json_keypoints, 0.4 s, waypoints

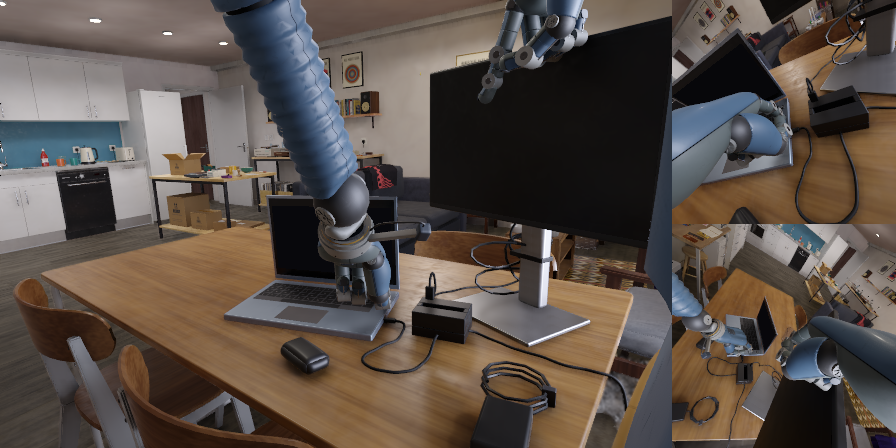R 484 -356 1189, 0 0 -100, 100 0 0, 0, tips 56 123 152, 49 169 198, 9 64 103, -19 60 95. L 702 -165 765, 3 -3 -100, -78 62 -5, 0, tips 56 -124 151, 50 -176 193, 9 -64 103, -18 -60 95. Camera 98 273 1125, 83 -51 -21, -53 -85 -5
{"right": {"points": [483.7, -356.0, 1308.6, 473.5, -355.7, 1188.6, 493.5, -355.7, 1188.6], "thumb": [55.8, 123.3, 151.6], "index": [49.2, 168.7, 197.9], "middle": [9.5, 64.2, 103.3], "ring": [-18.6, 60.4, 95.0]}, "left": {"points": [697.6, -160.6, 884.8, 694.0, -158.4, 764.5, 709.6, -170.8, 765.4], "thumb": [55.8, -123.6, 150.9], "index": [49.9, -176.2, 192.8], "middle": [9.3, -64.4, 103.1], "ring": [-18.2, -60.0, 94.9]}}

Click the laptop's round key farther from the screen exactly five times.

{"right": {"points": [484.1, -356.2, 1308.3, 474.1, -355.9, 1188.3, 494.1, -355.9, 1188.3], "thumb": [55.7, 123.6, 151.3], "index": [49.6, 175.1, 194.4], "middle": [9.0, 64.4, 103.4], "ring": [-18.5, 60.4, 94.9]}, "left": {"points": [698.5, -160.3, 889.5, 694.0, -157.2, 769.2, 709.6, -169.7, 770.0], "thumb": [56.1, -123.7, 150.7], "index": [49.7, -175.5, 193.1], "middle": [9.4, -64.5, 102.9], "ring": [-18.3, -60.0, 94.8]}}
